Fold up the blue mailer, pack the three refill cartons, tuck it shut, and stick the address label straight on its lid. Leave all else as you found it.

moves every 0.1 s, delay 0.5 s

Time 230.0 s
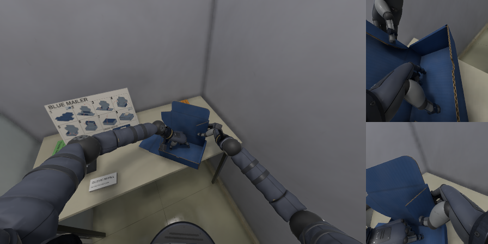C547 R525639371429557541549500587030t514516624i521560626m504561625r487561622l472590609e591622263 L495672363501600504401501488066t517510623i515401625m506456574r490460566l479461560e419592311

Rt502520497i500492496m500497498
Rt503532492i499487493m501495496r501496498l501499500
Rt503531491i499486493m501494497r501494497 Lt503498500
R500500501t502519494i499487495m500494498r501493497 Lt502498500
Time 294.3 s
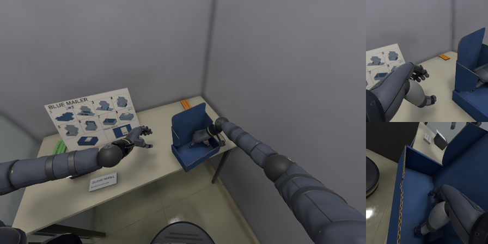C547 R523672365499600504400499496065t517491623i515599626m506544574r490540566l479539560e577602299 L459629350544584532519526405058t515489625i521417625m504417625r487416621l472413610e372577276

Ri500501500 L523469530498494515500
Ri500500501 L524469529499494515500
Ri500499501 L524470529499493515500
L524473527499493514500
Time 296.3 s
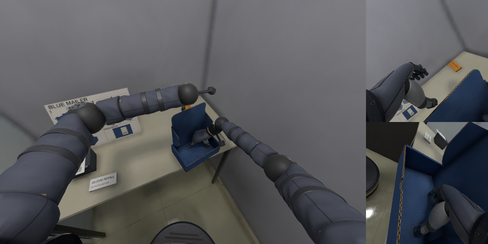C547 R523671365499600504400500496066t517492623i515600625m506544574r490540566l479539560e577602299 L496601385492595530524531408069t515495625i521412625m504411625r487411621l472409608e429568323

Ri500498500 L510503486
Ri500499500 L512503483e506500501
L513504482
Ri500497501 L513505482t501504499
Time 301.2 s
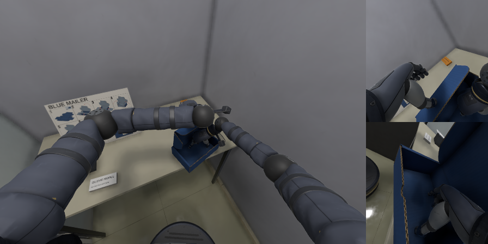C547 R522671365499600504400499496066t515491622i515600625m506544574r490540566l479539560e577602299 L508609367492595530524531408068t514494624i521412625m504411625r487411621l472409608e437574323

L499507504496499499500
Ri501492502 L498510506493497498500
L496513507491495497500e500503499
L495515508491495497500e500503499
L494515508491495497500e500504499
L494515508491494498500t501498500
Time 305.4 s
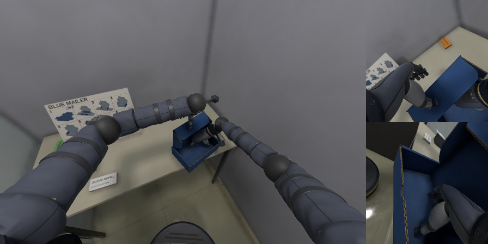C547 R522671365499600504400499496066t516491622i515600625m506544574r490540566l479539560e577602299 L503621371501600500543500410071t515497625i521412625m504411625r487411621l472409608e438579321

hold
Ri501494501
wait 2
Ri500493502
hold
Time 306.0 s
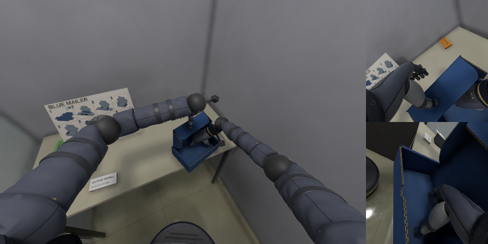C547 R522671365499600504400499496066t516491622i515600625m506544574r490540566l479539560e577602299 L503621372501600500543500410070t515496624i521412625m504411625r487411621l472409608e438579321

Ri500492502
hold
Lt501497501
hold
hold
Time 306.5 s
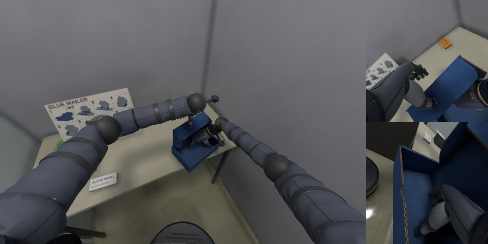C547 R522671365499600504400499496066t516491622i516600625m506544574r490540566l479539560e577602299 L503621371501600500543500410069t515495624i521412625m504411625r487411621l472409608e438579321

hold
hold
hold
Ri500493501
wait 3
Ri501493502
Ri501492502
Lt501496500
hold
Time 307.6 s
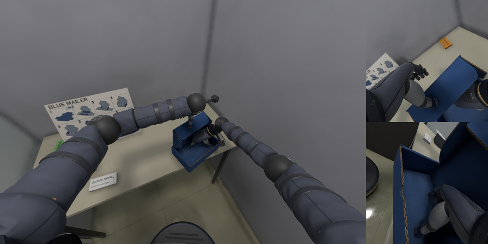C547 R522671365499600504400499496066t516491622i515600625m506544574r490540566l479539560e577602299 L503621372501600500543500410069t515495625i521412625m504411625r487411621l472409608e438579321

hold
Lt501497500
hold
hold
Lt501498500
hold
hold
hold
Lt502498500
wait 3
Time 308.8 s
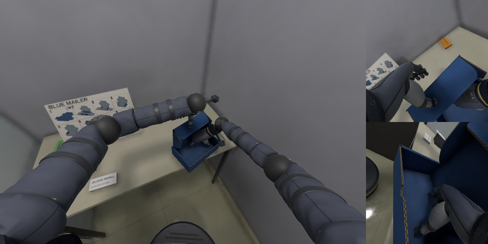C547 R522671365499600504400499496066t516491622i516599625m506544574r490540566l479539560e577602299 L503621372500600500543500410069t515495624i521412625m504411625r487411621l472409608e438579321

Ri500492502
Lt502498501
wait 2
Ri500493501 L500500501501500501500
Ri500494501 L500497501502500502500
Ri500495501 L501494500503500502500t501498500
L502491499504499502500
L501488499504499502500t500498500
L500487501505500502500
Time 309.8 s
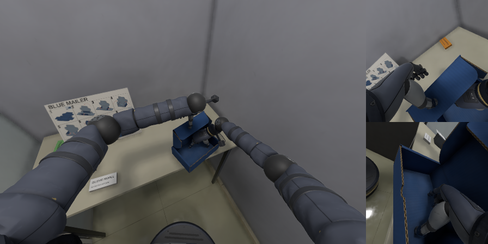C547 R522671365499600504400499496066t516491622i515599626m506544574r490540566l479539560e577602299 L503621372500600500543500410070t515496624i521412625m504411625r487411621l472409608e438579321

Ri500495501 L499488502505500502500
L499489502504500503500
L498488504504500503500
L497488504504500502500t499501500e499489503
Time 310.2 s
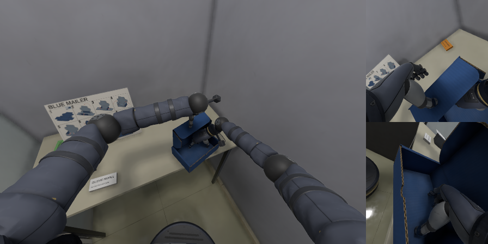C547 R522671365499600504400499496066t516491622i515599625m506544574r490540566l479539560e577602299 L504618371498600504543504410069t516495625i521412625m504411625r487411621l472409608e438577321

L494487501504500502500
L490485498503500502500t499502500
L485485494503501501500
L482488490502502501500
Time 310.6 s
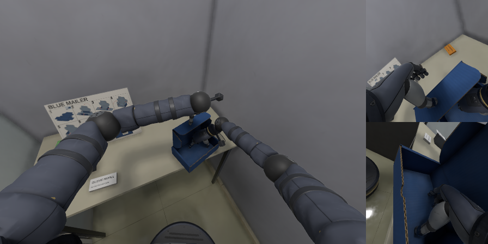C547 R522671365499600504400499496066t516491622i515600625m506544574r490540566l479539560e577602299 L503612371495599511543512411068t516494625i521412625m504411625r487411621l472409608e439575322

L476498484502503501500
L471507478501505501500
L468514475501507501500
L467516475501508500500e457505484
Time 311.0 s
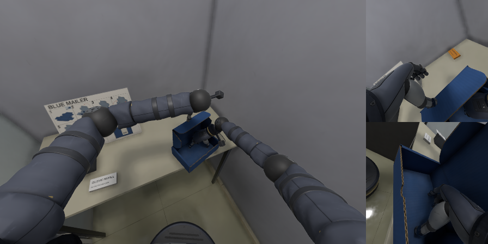C547 R522671365499600504400499496066t516491622i515600625m506544574r490540566l479539560e577602299 L500606371492598517543519412068t515495625i521412625m504411625r487411621l472409608e436571323

L468517474501508500500
L468516474501508501500
L467517474501508501500
L468516475501508501500
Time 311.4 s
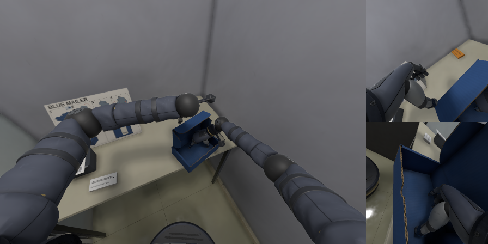C547 R522671365499600504400499496066t516491622i515600625m506544574r490540566l479539560e577602299 L490604364492597521538522410069t515495625i521412625m504411625r487411621l472409608e424572321

L475513480500506501500
L483509486500504500500
L491505493500503500500
hold
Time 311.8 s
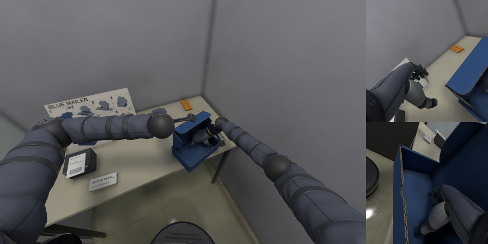C547 R523671365499600504400499496066t516491622i515600625m506544574r490540566l479539560e577602299 L476611352494597524526525407069t515495625i521412625m504411625r487411621l472409608e405575312

hold
hold
hold
Ri500494501
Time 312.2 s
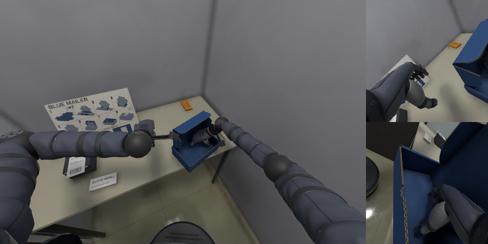C547 R523671365499600504400499496066t516491622i515600625m506544574r490540566l479539560e577602299 L464616343496596526517526405069t515495625i521412625m504411625r487411621l472409608e390575302

hold
hold
hold
hold
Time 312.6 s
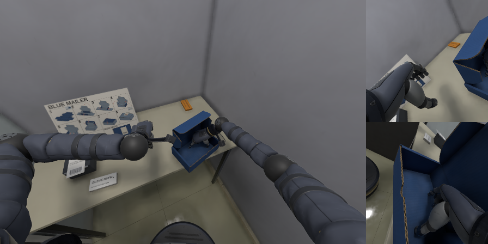C547 R522671365499600504400499496066t516491622i515600625m506544574r490540566l479539560e577602299 L463617342496596526516526405069t515495625i521412625m504411625r487411621l472409608e389575301

R502507500i500493502 L494504501499500500500t500503500i500496500m500496500r500496500l500497499e495496496
R501507502499502500500 L486507500497499500500t500508500i500491500m500492500r500491500l500493497e487494490
R499507505499504501500i500492502 L475512498496499499500e478493479
R496508509500506501500i499493501 L466516498495500499500
R491508512500509501500i499495501 L460519497494500499500
R487508512500510501500t500503501i499496500 L458520497493499498500
R483508510500509500500i499498500 L457520497493499498500
R479508508500508500500t499504501i499499500 L457520498494499499500
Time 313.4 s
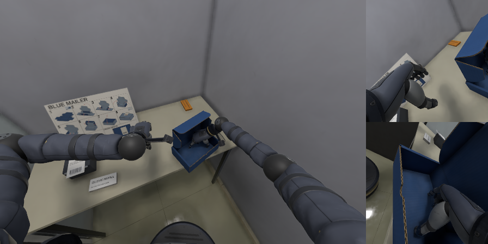C547 R522671365499600504400499496066t517491622i516599626m506544574r490540566l479539560e576602299 L460618342495597524516524404076t515498625i521407625m504408625r487407621l472406607e386574299

R476508505500508500500 L457521497493499499500
R474508502500507500500t499503500i499500500 L457520496493500499500
R474508499500506500500t500503500e489502501 L459519493494499499500
R474508497500505500500 L461518488495498499500
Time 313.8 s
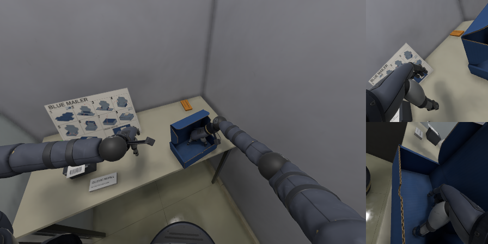C547 R519671370498600504400497507067t519488622i516596626m506544574r490540566l479539560e572601301 L444626340497599515518516403086t515503625i521403625m504403625r487402621l473403606e373570284

R474508496500504500500i501501500 L465517479497496499500
R473508494499504500500t502503501 L470515472499495499500
R474508493499504500500t503503501 L473514467499495500500
R474508493500503500500i502501500 L475514466499495500500
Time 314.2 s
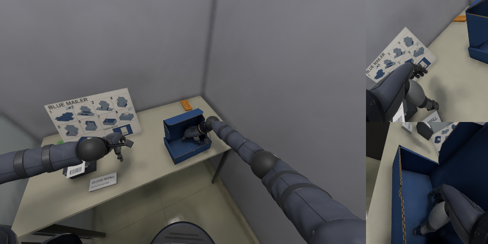C547 R509671373498600504402497518066t517489622i515596626m506544574r490540566l479539560e566601302 L425635338499600505518506402086t515503625i521403625m504403625r487402621l473403606e365564268

R475508494500503500500 L479518471500495500500
R477508494500503501500i502502499 L484522479500496500500
R483508496 L491526489
R488508497499501500500i501503499 L496527497
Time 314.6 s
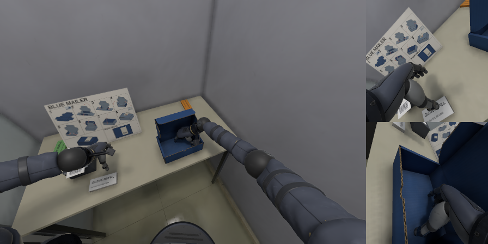C547 R498671372499600504403498525066t516489622i514596626m506544574r490540566l479539560e561601303 L410642328500600501524501403086t515503625i521403625m504403625r487402621l473403606e361558255

R494508498i501502500 L499522500
R498508498500501501500i501501500 L499515501
Ri501499500 L500507501
Ri500499500
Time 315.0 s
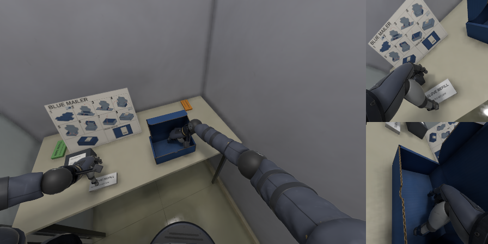C547 R487671370499600505404497529067t516489622i515597626m506544574r490540566l479539560e556602303 L401649316500600501530501405086t515503625i521403625m504403625r487402621l473403606e360553248

Ri500498501
Ri500497501 L500501501
Ri500496501
hold
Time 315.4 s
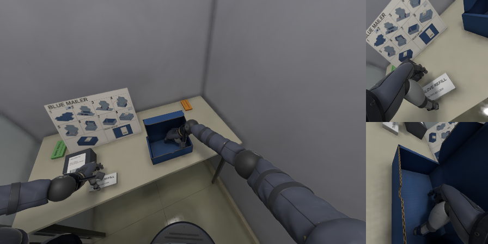C547 R484671370499600504405498530067t517489622i516598625m506544574r490540566l479539560e553602303 L400659314500600500531500405086t515503625i521403625m504403625r487402621l473403606e361557251

Ri500496501
hold
Ri500496501
hold
hold
Ri500495501
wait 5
Ri500496501
hold
hold
hold
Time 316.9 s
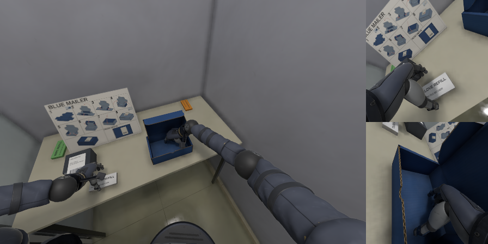C547 R484671370499600505405498530067t516488622i515597626m506544574r490540566l479539560e553602303 L400659314500600500531500405086t515503625i521403625m504403625r487402621l473403606e361557252

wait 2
R502506498i500497500 L500507501t500496500i500506500m500505500r500506500l500504502
R502503497 L500514501
R502498496i500498500 L500521501t500496500i500506500m500505500r500506500l500504502
R503491494 L500523500t500496500i500506500m500505500r500506500l500504502
R505481491500502500500t500499500i500505499 L500521500t500496500i500506500m500505500r500506500l500504501
R508473487500504500500t497497500i500509498e531495501 L500516499i500506500m500505500r500505500l500505501e503509511
R512467487499507500500i500509498 L500509499t500497500i500506500m500505500r500505500l500504500
R516465489499510499500i500506499 Lt500496500i500506500m500505500r500505500l499501499
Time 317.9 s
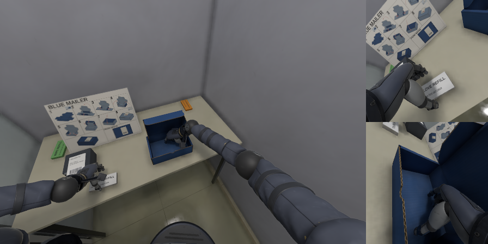C547 R484671369499600504405498530066t516490623i515596626m506544574r490540566l479539560e555602302 L400662314500600500531500405079t515500625i521407625m504407625r487407621l473406607e361559253

R522468490499511500500t499499500 Li500505500m500505500r500505500l499499499
R527472492499511501500 Lt500496500i500505500m500505500r500505500l499497498
R533478493499509503500 Lt500496500i500505500m500505500r500505500
R538483495500507504500 Lt500496500i500505500m500505500r500505500l499496498
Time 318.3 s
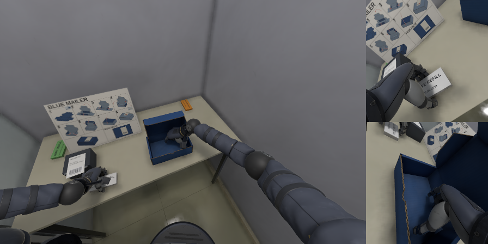C547 R486664365499600504406498533067t518490623i515600625m506544574r490540566l479539560e565602302 L400671314500600500531500405068t515496625i521414625m504413625r487413621l473413610e363564257

R540487500501506503500 Lt500501500i500499500m500505500r500505500l499492498
R538490506502504503500 Li500499500m500505500r500499500
R535495514504502502500 Lt500499500i500501500m501500500r501500500l499493498
R533498522506500501500 Lt500493500i500503500m500499500
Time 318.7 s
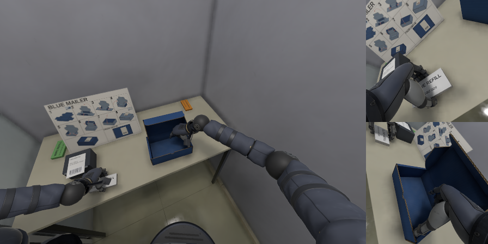C547 R496650361500600504412498548072t515488623i515606624m506544574r490540566l479539560e580599300 L400672314500600501531500405059t515493625i521420625m504418625r487419621l473418611e363564258

R529500527507499500500 Lt500488500i500505500m500501500r500501500
R523501531507499500500 Lt500486499i500506499
R511502535508498500500 Lt500488499m500503499r500502500
R501502538508498500500 Lt500488499i500507499m500505499
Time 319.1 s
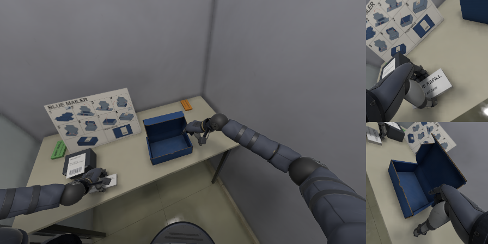C547 R512644360495600506417492555072t515488623i515606624m506544574r490540566l479539560e594597293 L399672314500600500531500405058t515494625i521421625m504423625r487423622l473412610e362564258

R495502540508498501500
R492502541508498501500
R491502539508498500500
R492502535507498500500
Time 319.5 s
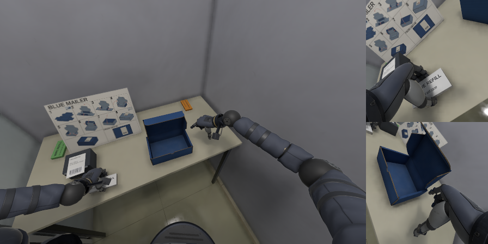C547 R525643372494599516417486554072t515488623i515606624m506544574r490540566l479539560e598596292 L399672314500600501531500405055t516492625i521422625m504422625r488422622l472410609e362564258

R494502527505499501500
R496501517504500500500
R498500508
R499499503501500500500
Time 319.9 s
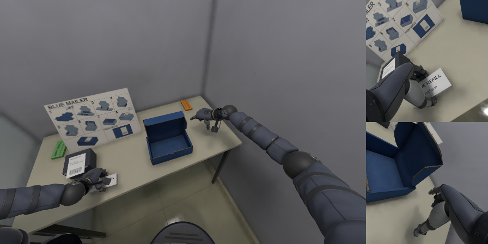C547 R524644390492596527415479549072t515488623i515606624m506544574r490540566l479539560e588595299 L400672314500600500531500405054t516491624i521422625m504422625r488422622l472410609e363564258

hold
hold
hold
hold
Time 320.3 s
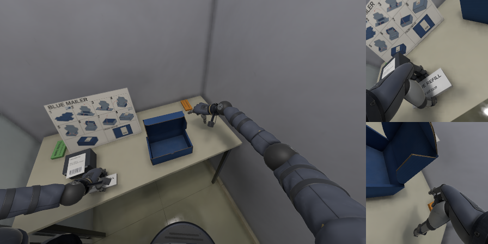C547 R521645402491594534414475546072t515488623i515606624m506544574r490540566l479539560e576594304 L400672314500600501531500405054t516491624i521423625m504422625r488422622l472410609e363564258

R501500499
hold
Lt498488500m500503500r500502500
hold
hold
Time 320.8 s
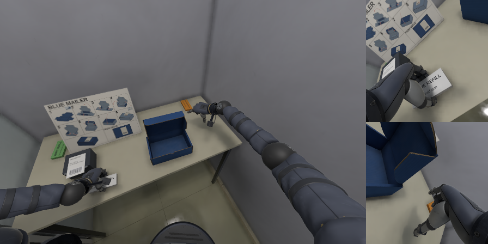C547 R521645403491593535414475545072t515488623i515606624m506544574r490540566l479539560e575594305 L399672314500600501531500405054t516491624i521422625m504422625r488422622l472410609e363564258

hold
hold
hold
hold
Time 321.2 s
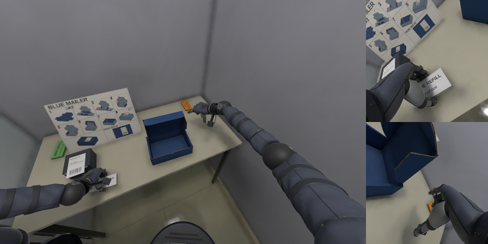C547 R521645403491593535414475545072t515488623i515606624m506544574r490540566l479539560e575594304 L399672314500600501531500405054t515492625i521423625m504422625r488422622l472410609e363564258

hold
L500500500
L500496500
L500490501
L500479501t501488499m500504499r500503499
L501470500
L503461501
L508458503
